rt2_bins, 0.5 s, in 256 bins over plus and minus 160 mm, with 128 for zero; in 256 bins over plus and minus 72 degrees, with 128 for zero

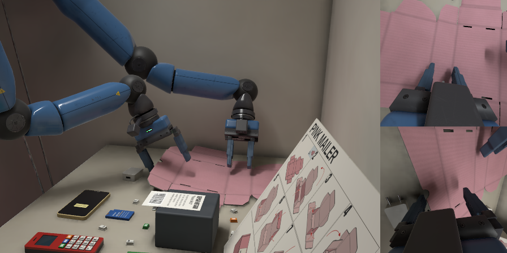R 463 97 846, 47 0 -88, 88 1 47, 94. L 645 177 836, 0 -57 -82, -100 0 0, 45. Base. Camera 704 -1027 1233, -16 96 -24, 98 17 3

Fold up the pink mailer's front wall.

0 128 128 124 128 128 128 0 86 127 141 128 128 128 134 128 128 128
